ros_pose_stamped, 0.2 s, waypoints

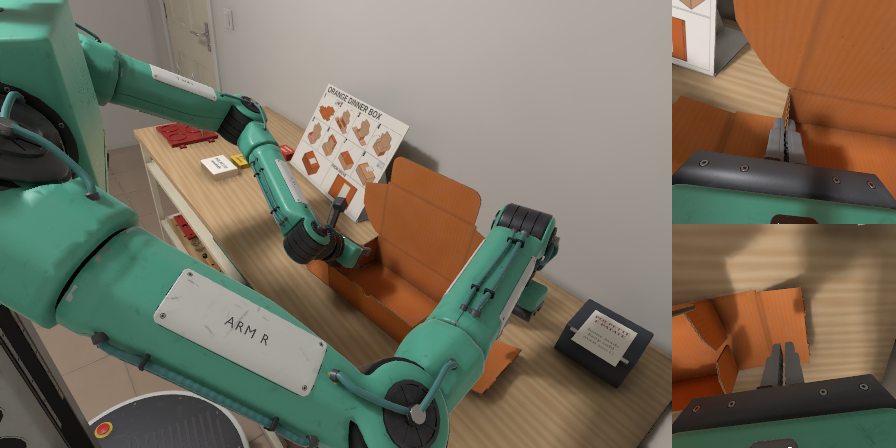R 693 -323 921, 0 -7 -100, 29 -96 7, 5. L 620 14 873, 81 24 -53, 28 -96 0, 2. Base. Camera 209 -625 1474, 38 73 -57, 90 -43 5
right_pose: {position: {x: 0.6927, y: -0.3234, z: 0.9211}, orientation: {x: 0.989, y: 0.146, z: -0.004, w: 0.034}}
right_gripper: {position: 0.0046}
left_pose: {position: {x: 0.6203, y: 0.0140, z: 0.8735}, orientation: {x: -0.867, y: -0.125, z: -0.478, w: 0.068}}
left_gripper: {position: 0.0023}
base: {forward: 0.0000, left: 0.0000, turn_left: 0.000}

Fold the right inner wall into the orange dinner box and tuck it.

right_pose: {position: {x: 0.7072, y: -0.3643, z: 0.8986}, orientation: {x: 0.986, y: 0.145, z: 0.011, w: 0.081}}
right_gripper: {position: 0.0016}
left_pose: {position: {x: 0.6177, y: 0.0142, z: 0.8633}, orientation: {x: -0.856, y: -0.124, z: -0.497, w: 0.075}}
left_gripper: {position: 0.0030}
base: {forward: 0.0001, left: 0.0000, turn_left: 0.000}
